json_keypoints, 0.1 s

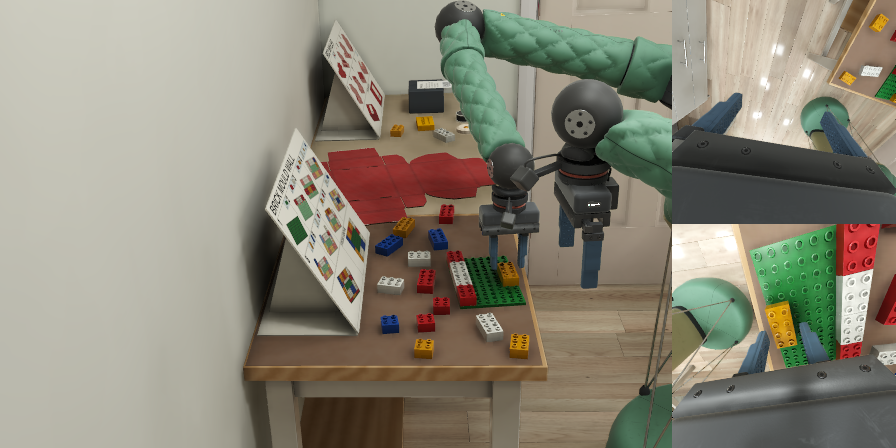R 560 124 44, 0 0 -100, 100 1 0, 43. L 562 612 312, 0 0 -100, 0 -100 0, 110. Camera 870 1673 894, 2 -90 -43, -100 1 -6
{"right": {"points": [559.7, 124.7, 163.8, 528.6, 123.8, 43.6, 592.1, 124.7, 43.9]}, "left": {"points": [561.7, 612.4, 431.6, 561.6, 547.5, 311.6, 561.4, 677.5, 311.6]}}

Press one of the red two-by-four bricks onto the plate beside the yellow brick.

{"right": {"points": [569.8, 87.5, 172.6, 538.6, 87.2, 52.5, 602.0, 86.4, 52.7]}, "left": {"points": [561.7, 612.4, 431.3, 561.6, 547.5, 311.2, 561.5, 677.5, 311.4]}}
